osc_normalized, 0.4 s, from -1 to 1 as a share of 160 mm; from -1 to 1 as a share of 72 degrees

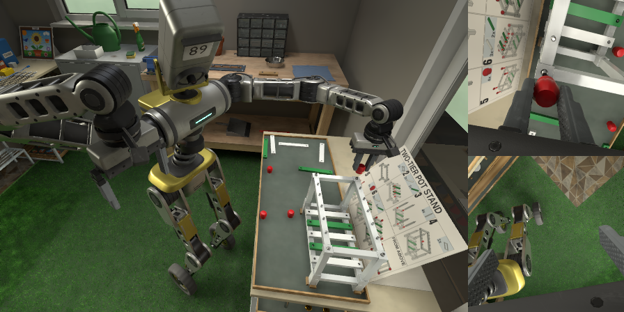R 247 -319 474, 0 0 -100, 0 -100 0, 110. L 572 257 284, 0 0 -100, -85 -52 0, 26. Base. Camera 612 -463 844, -48 59 -66, 78 62 -1

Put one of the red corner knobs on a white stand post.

[0.000, 0.000, 0.000, 0.000, 0.000, 0.000, -1.00, 0.010, -0.003, -0.067, 0.000, 0.000, 0.000, 1.00, 0.000, 0.000, 0.000]
